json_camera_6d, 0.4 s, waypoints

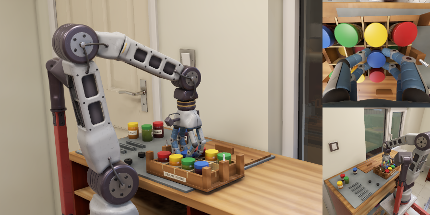R 87 149 1704, 5 97 22, -69 -13 71, 23, tips 19 -19 146, 18 20 146, -18 20 146, -18 -19 146. Base. Camera 601, -5 -97 -22
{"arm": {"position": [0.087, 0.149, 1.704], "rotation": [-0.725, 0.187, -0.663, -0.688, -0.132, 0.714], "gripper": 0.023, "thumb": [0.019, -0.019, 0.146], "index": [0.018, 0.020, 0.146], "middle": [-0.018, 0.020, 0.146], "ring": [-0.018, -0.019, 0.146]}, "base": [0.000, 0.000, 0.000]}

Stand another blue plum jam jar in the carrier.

{"arm": {"position": [0.086, 0.149, 1.704], "rotation": [-0.724, 0.187, -0.664, -0.688, -0.132, 0.714], "gripper": 0.028, "thumb": [0.019, -0.021, 0.146], "index": [0.018, 0.023, 0.146], "middle": [-0.018, 0.023, 0.146], "ring": [-0.018, -0.022, 0.146]}, "base": [0.000, 0.000, 0.000]}
